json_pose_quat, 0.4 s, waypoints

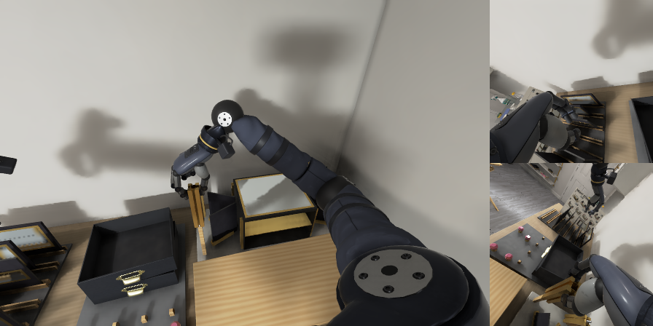R 523 -255 294, 0 -1 -100, 52 86 -1, 22, tips 16 27 124, 23 64 125, 7 63 125, -10 43 56, -22 41 51. L 702 126 310, 5 2 -100, -99 -10 -6, 17, tips 15 -31 125, 24 -63 126, 6 -63 126, -10 -40 66, -22 -39 59. Base. Head -43 35. Camera 115 -60 689, 60 -56 -57, -68 -73 0
{"right": {"position": [0.523, -0.255, 0.294], "rotation": [0.000, 0.268, 0.963, -0.006], "gripper": 0.022, "thumb": [0.016, 0.027, 0.124], "index": [0.023, 0.064, 0.125], "middle": [0.007, 0.063, 0.125], "ring": [-0.010, 0.043, 0.056], "little": [-0.022, 0.041, 0.051]}, "left": {"position": [0.702, 0.126, 0.310], "rotation": [0.025, -0.742, 0.669, -0.014], "gripper": 0.017, "thumb": [0.015, -0.031, 0.125], "index": [0.024, -0.063, 0.126], "middle": [0.006, -0.063, 0.126], "ring": [-0.010, -0.040, 0.066], "little": [-0.022, -0.039, 0.059]}, "base": [0.000, 0.000, 0.000], "head": [-0.751, 0.610]}

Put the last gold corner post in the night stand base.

{"right": {"position": [0.522, -0.255, 0.202], "rotation": [0.001, 0.268, 0.963, -0.006], "gripper": 0.007, "thumb": [0.018, 0.049, 0.117], "index": [0.021, 0.052, 0.121], "middle": [0.006, 0.053, 0.121], "little": [-0.021, 0.041, 0.051]}, "left": {"middle": [0.006, -0.064, 0.126], "little": [-0.022, -0.039, 0.060]}}
